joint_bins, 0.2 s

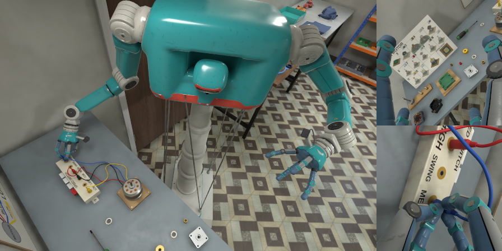R joints -22 13 42 74 72 -44 -26, 205 -606 55, 70 -11 -71, 37 -79 49, 2, tips 0 -2 120, 13 0 121, 0 13 121, -6 0 122. L joints -17 52 -1 131 -89 40 -125, 347 257 378, 54 -75 -37, -77 -63 15, 126, tips 0 73 123, 73 0 123, 0 -73 123, -73 0 123. Torso joints 680. Base. Camera 650 -57 896, -66 1 -76, -9 99 8

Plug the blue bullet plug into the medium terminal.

129 128 128 125 130 129 125 0 128 132 124 123 128 122 128 124 121 132 128 121 128 128 128 128 128 128 128 255 128 128 128 128 128 128 128 128 128 128 128 128 128 128 128 128
